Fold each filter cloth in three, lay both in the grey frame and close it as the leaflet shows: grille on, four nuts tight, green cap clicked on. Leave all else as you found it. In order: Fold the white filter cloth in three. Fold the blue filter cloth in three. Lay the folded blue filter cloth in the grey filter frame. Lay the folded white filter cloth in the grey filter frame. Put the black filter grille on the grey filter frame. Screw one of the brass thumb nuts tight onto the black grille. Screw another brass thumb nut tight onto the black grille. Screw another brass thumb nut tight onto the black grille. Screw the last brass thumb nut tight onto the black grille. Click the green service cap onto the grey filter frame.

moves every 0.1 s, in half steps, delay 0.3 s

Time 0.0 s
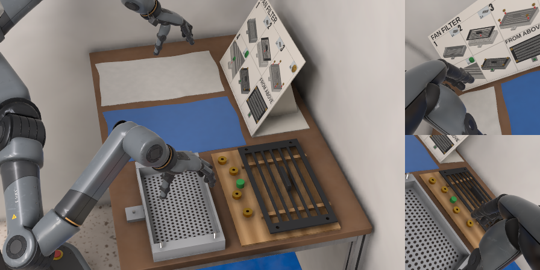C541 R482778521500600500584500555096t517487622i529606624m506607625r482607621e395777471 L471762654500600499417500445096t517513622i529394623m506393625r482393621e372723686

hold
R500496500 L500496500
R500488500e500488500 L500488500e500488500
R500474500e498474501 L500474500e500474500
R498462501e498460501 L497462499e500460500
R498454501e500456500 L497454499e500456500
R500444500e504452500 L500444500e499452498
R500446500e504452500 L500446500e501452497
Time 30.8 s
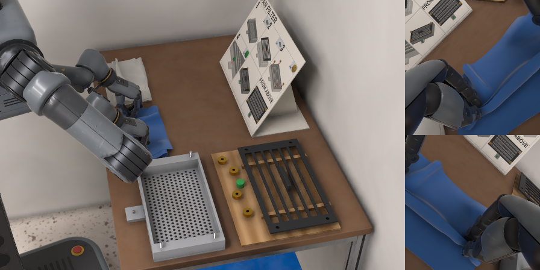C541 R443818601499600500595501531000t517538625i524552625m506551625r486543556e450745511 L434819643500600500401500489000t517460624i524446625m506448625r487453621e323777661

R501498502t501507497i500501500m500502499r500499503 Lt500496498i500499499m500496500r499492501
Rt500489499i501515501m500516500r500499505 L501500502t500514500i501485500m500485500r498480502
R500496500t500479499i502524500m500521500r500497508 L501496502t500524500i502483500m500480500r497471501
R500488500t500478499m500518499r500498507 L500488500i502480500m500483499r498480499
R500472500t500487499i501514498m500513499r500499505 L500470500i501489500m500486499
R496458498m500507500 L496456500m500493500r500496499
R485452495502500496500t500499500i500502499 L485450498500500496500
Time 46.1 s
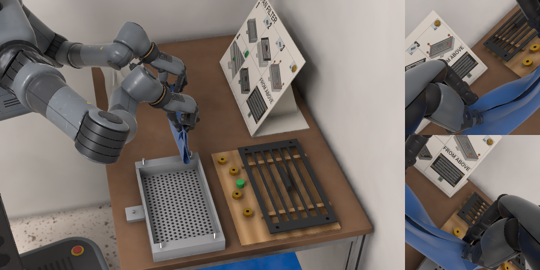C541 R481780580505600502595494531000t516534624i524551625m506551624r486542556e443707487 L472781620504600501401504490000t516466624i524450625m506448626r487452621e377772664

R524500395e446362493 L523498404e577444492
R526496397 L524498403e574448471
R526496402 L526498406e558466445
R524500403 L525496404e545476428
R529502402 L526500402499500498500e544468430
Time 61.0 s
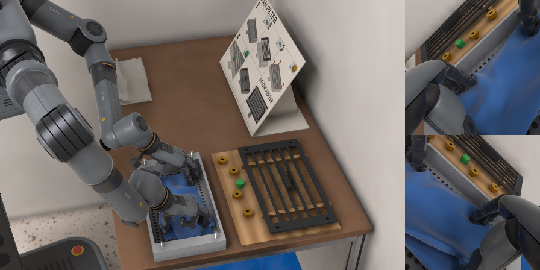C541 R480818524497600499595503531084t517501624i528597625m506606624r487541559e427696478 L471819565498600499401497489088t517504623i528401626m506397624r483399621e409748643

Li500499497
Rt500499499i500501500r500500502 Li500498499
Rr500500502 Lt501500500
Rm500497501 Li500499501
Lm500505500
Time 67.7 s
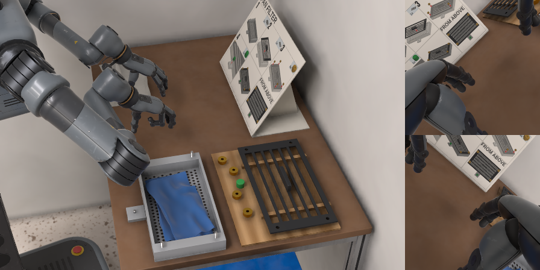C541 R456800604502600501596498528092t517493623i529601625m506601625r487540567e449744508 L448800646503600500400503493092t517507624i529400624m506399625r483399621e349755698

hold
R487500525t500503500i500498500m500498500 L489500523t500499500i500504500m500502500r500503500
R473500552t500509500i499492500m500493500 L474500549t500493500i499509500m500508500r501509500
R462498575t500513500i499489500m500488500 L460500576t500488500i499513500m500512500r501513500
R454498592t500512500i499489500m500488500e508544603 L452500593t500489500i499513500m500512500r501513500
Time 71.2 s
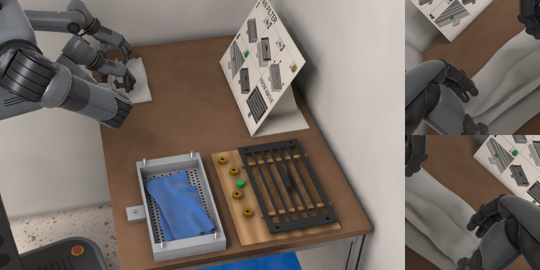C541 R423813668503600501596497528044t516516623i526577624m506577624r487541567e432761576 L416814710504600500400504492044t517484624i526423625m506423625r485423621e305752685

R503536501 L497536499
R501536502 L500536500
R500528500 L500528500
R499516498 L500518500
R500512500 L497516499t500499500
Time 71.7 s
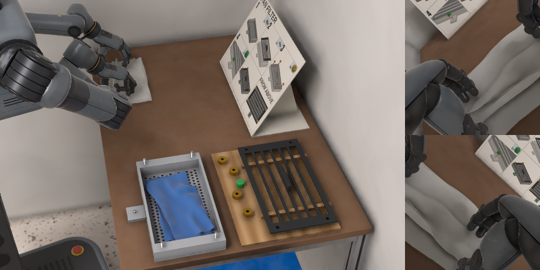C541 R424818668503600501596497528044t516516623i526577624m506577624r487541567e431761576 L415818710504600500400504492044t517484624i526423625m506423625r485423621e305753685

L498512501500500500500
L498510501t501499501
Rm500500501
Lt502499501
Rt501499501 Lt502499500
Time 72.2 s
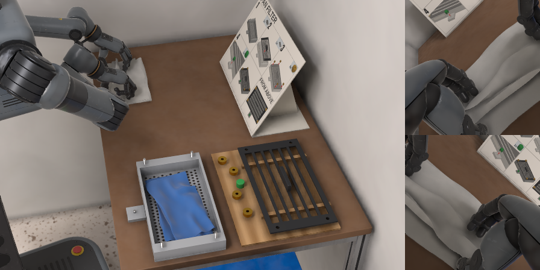C541 R423820668503600502596496528044t516517623i526577624m506577624r487541567e430762576 L415820710504600501400504492044t516484623i526423625m506423625r485423621e306754684

hold
R503510501t501504500i500495500m500496500 L501510502t501494500i500505500m500505500r500505500
R504510500501500497500t501505500m500495500 L502510503497500499500t501495500
R506508501500500496500 L504510502i499505500m500505500r500505500
R507508500i500496500m500496500 L504508502t501495500i499506500m500505500r500505500
R510508501t500504500i500496500m500495500 L506508501t500495500m500505500r500505500
R510508501t500505500i500496500 L506508501t500495500i499506500m500505500r500505500
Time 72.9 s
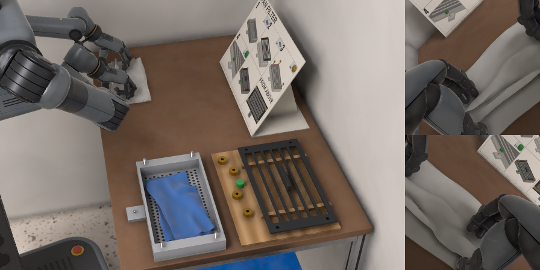C541 R423820668504600502596496528040t516518624i526574624m506574624r487541567e430762576 L416820710504600501400504492039t516482624i526427625m506426625r485426621e307754685

R510508501i500496500m500496500 L506508501t500494500i499506500m500505500r500505500
Rt500505500i500496500m500495500 L504508502t501494500i499506500m500505500r500505500
R509508499t500506500i500496500 L505510504t501494500i499507500m500505500r500505500
R510508501i500496500m500495500 L507510503t501494500i499507500m500505500r500505500
R510508501t500506500i500496500m500495500 L506508501t500494500i499507500m500505500r500505500
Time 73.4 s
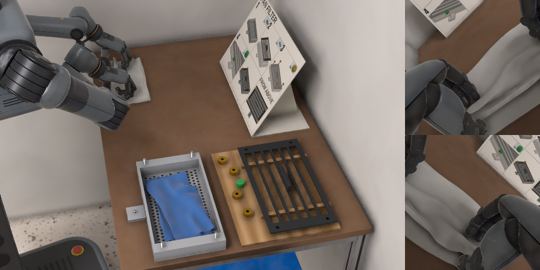C541 R424820668504600502596495528030t516521624i525568624m506568624r487541567e431762576 L417820710504600500400504492027t516478624i525434625m506434625r486434621e308755685

R510506501t501506500i500496500m500495500 L504508502t500494500i499508499m500505500r500505500
R510508501t501507500i500495500m500495500 L504510502t500494500i499508499m500505500r500505500
R507508500t501507499i500495500m500495500 L502510503t500493500i499508499m500505500r500505500
R507508500t500507499i500495500m500495500 L502510503t500493500i499507499m500505500r500505500
R508506502t500506500i500495500m500495500 L502510503t500497499m500506500r500505500
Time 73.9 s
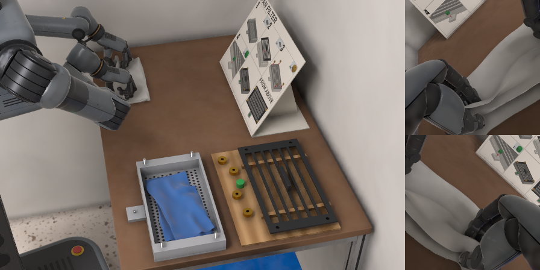C541 R426820669505600502596495528018t516527624i525562625m506561624r487541567e431762576 L419820710504600500400504493011t517470624i524443625m506442625r486442621e309755685

R507506500i500495500m500496500 L502510503i500502499m500506500r500505500
R504508500t500505500i499494500m500496500 Lt501492498i500504499m500501499r500505500
Rt500502499i499494499m500495500 Lt501485496i499506497m500501498
Ri499493499m500495500 Lt502479494i499510496m500502497
Rt501508498i500496499m500498499 Lt502478493i499512496m500504498
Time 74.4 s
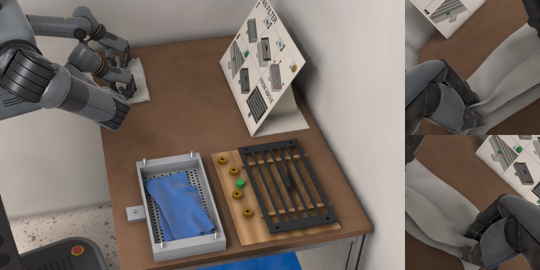C541 R427820669505600502596495528006t517533624i524555625m506554625r487541567e431761576 L419820710504600500400504492004t516469625i524448625m506449625r487449621e310756686

Rt501515497i500494498m500497498r500500498 Lm500505498
Rt502521494i499492497m500495496r500500497
Rt502522493i499491496m500493496
Ri499490496r500500497
R506504501r500500497 L501504502
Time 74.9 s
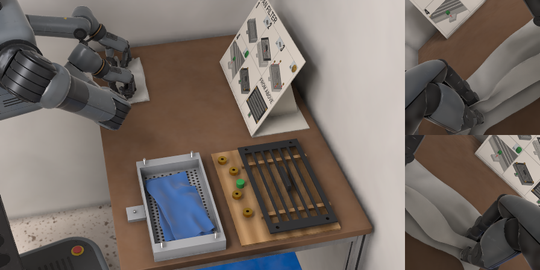C541 R427820669505600502596495528004t516532625i524551625m506552625r487541567e431761576 L419820710504600500400504492001t517466624i524448625m506448625r487452622e310756686

R512482504r500500497 L509482499
R520454509r500500497 L520454497
R533430512r500500497 L536430501
R550418509e534472502 L550418502
R563416499r500501498e542468493 L563416496
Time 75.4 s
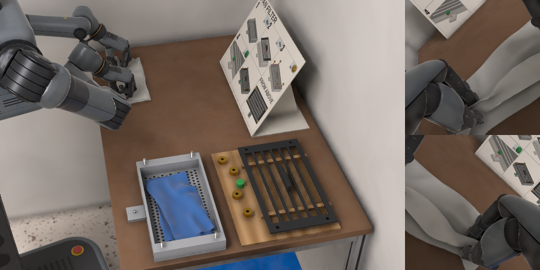C541 R428819669505600501596495528002t516534624i524552625m506552624r487541562e432761576 L420819710504600500400504492001t517466624i524448625m506448625r487452621e310756686

R568424484r500501498 L568422484
R567440456 L564440455
R560456430500498500500r500501499 L557456429501498502500
R555464414e543494414 L553464415
R555468410499498498500r500501499e540490409 L552468409500498500500
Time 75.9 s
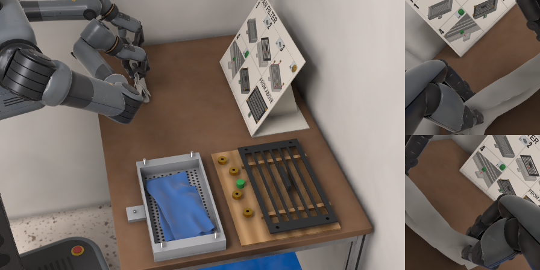C541 R442798670505600501596495528002t516534624i524552625m506552624r487541558e441755574 L434798709504600500400504493001t516466624i524448625m506448625r487452621e320754693

R555472410e532490407 L552472409500498500500
R553472411498498501500e525488407 L551472412
R552474413e517484407 L551474415500498500500
R549474416e512480410 L548474414
R542476427e506478423 L539476426500498500500
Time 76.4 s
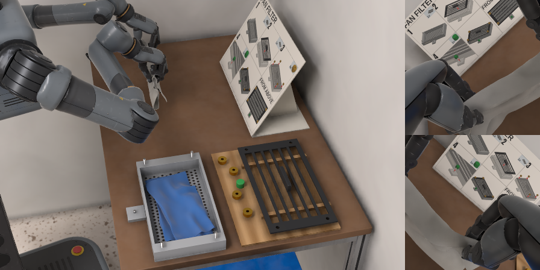C541 R457788648505600502595494530002t516534624i524552625m506552624r486543556e452753552 L449788687503600500400503491001t516466624i524448625m506448625r487452621e336760693

R534482441499498498500 L531482443
R519490470 L519490470
R505498492498500501500
hold
hold
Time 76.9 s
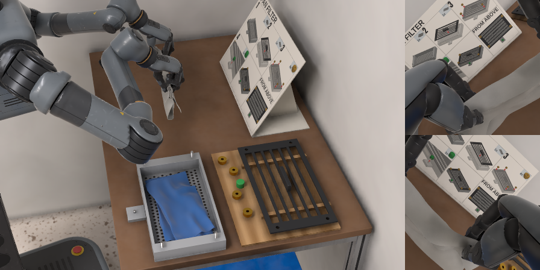C541 R470781627505600502595495531002t516534624i524552625m506552624r486543556e455748529 L461782667503600500401503489001t516466624i524448625m506448625r487452621e354764689

hold
hold
L499500498
hold
hold
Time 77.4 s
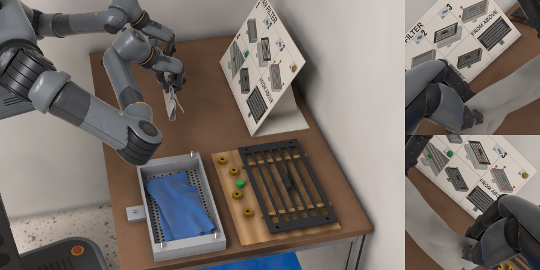C541 R470781627505600501595495531002t516534624i524552625m506552624r486543556e455747528 L462782666503600500401503489001t516466624i524448625m506448625r487452621e355764689

hold
hold
hold
hold
hold
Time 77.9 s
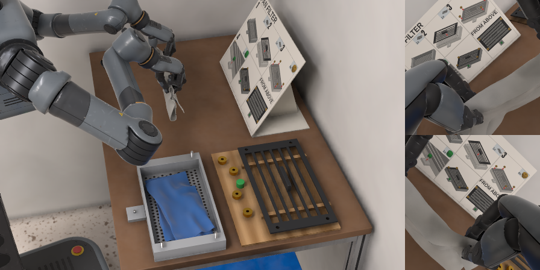C541 R470781627505600501595495531002t516534624i524552625m506552624r486543556e455747528 L462782666503600500401503489001t516465624i524448625m506448625r487452621e355764689

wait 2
R506498472 L508500474
R513498445 L513500445
R518500423 L518498423
R521498412e479468409 L521498412
R521498409e473460404 L522498406
R522498411e468452407 L521498409
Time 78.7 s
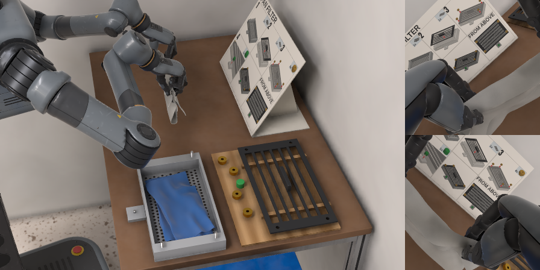C541 R472781621505600501595495531002t516534624i524552625m506552624r486543556e454746522 L463782661503600500401503489001t516465624i524448625m506448625r487452621e358765687

R521498409e462440408 L521498409
R521498409 L523498408
R523498408 L523498408
R521500409 L521498409
R521500409 L521498409e551490457
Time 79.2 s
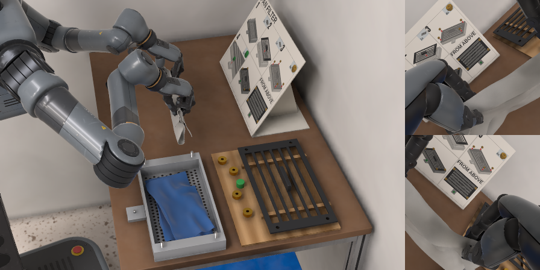C541 R478780597505600501595495531002t516534624i524552625m506552624r486543556e446735497 L469781636502600500401502489001t516465624i524448625m506448625r487452621e372768677

R521498409500502500500 L521498409e560472475
R521498409 L521498409e571452489
R521500409 L522498411501500497500e573446488
R523500408 L523500413e561458465
R524498410 L522500411e546474441
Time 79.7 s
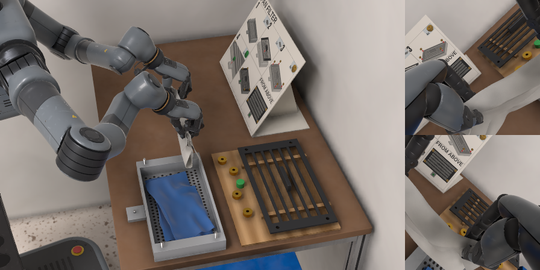C541 R484780572505600501595495531002t516534624i524552625m506552624r486543556e432708479 L476781611502600500401502489001t516465624i524448625m506448625r487452621e387765666

R523498408 L523498408e538480429
R524502410 L524500410e540470435
R528508409 L528508409e549448446
R530520416502500499500 L529520418500500496500e548436456
R519546436 L521544442e536444471
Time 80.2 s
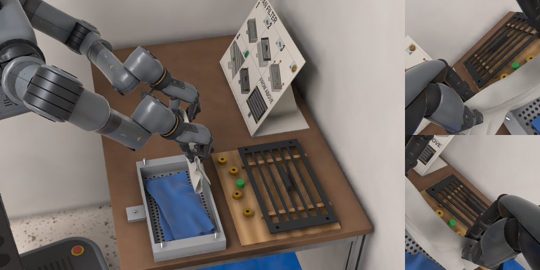C541 R491780547506600501595494531002t516534624i524552625m506552624r486543556e423675484 L482781586503600501401503489001t516465624i524448625m506447625r487452621e402755654

R500570462 L502568466e523460488
R472576482 L475576483e515472505
R448570488 L450570491e511476514
R432560488 L432562493e500498514
R425556485 L424558491e487524510
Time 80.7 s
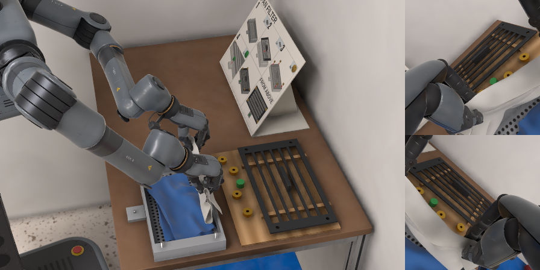C541 R496789528506600502595494531002t516534624i524552625m506552624r486543556e421680480 L487790567504600501401505490001t516465624i524448625m506447625r487452621e413741643

R428554483 L426556487e483534506
R438552484 L436554488e484530501
R466548491 L465548496
R492540495 L490540504
R502524499 L502524503
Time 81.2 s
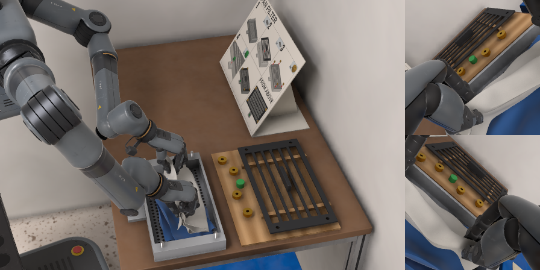C541 R479806524507600502595493531002t516534624i524552625m506552624r486543556e422686478 L470807564505600500401505490001t516465624i524448625m506447625r487452621e412743646

L501510502
hold
hold
hold
hold
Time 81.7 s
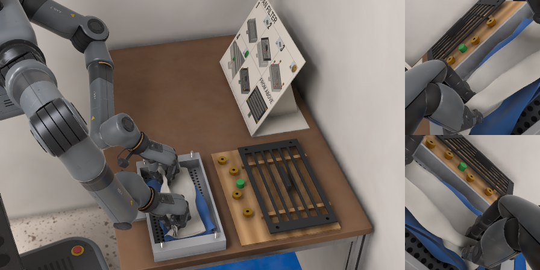C541 R475815523506600502595494531002t516534624i524552625m506552624r486543556e425692477 L466816563505600500401505490001t516465624i524448625m506447625r487452621e410747645

R502500499
R502498499 L502500499
hold
hold
hold
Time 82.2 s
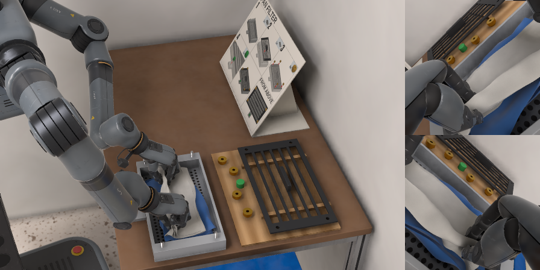C541 R475815523506600502595494531002t516534624i524552625m506552624r486543556e425692477 L466816563505600500401505490001t516465624i524448625m506447625r487452621e410747645

Rt502517494i499492497m500495497r500500501 Lt502483494i499509496m500503497r500498500
Rt501506497i500503499m500504499r500499505 Lt501494497i500496500m500495499r499490501
Rt501494499i501514500m500514500r500497507 Lt501507499i501487500m500488499r499485501
Rt501489500i502517501m500517501r500499505 Lt501512500i501484500m500488499r498482501
Rt500487501i502516499m500514501r500500506 Lt500514501i502484499m500487500r499489499
R500500500t500493500i501507499m500506500r500500504 Lt500508501i501492499m500493501r499492499
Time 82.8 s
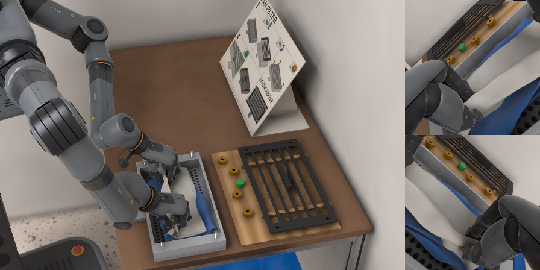C541 R475815522506600502595494531002t516534624i524553625m506553624r487542558e425692477 L466816563505600500401505490002t516464624i524446626m506445625r487449621e410747645

Lt500503500i500498499
Li500501500
R498502501 L498500501
R497504499 L496504500
R494504499 L494506499
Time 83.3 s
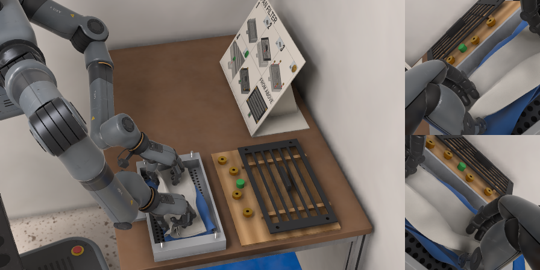C541 R475815522506600502595494531031t517523623i526571624m506570624r487541566e425692477 L466816563505600500401505490031t517477624i526429624m506430625r485431621e410747645

R494504499 L494506499
R493504500 L494506499
R494506499 L494508499
R496506500 L494506499
R496504500 L494506499
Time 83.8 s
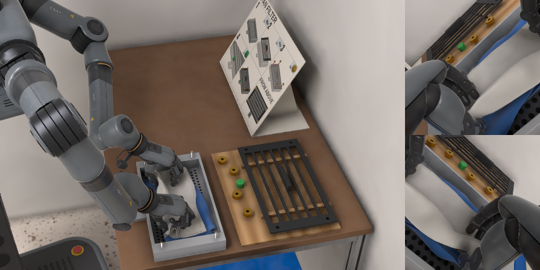C541 R474815522506600502595494531031t517523623i526571624m506570624r487540566e425692477 L465817563505600500401505490030t517477623i526430625m506430625r485430621e410747645

R494504499 L494508499
R494504499 L493508500
R496504498
Lt500503501
hold
